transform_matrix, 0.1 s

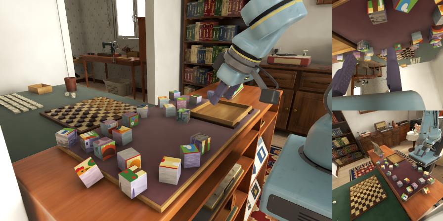R 310 212 174, 47 -5 -88, 12 99 1, 52. Base. Camera 123 633 309, 58 -74 -34, -78 -62 0
matrix: -0.877 0.119 0.466 0.310 0.109 0.993 -0.049 0.212 -0.469 0.008 -0.883 0.174; gripper: 0.052
base: 0.000 0.000 0.000

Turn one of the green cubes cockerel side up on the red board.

matrix: -0.877 0.119 0.466 0.310 0.109 0.993 -0.049 0.212 -0.468 0.008 -0.884 0.165
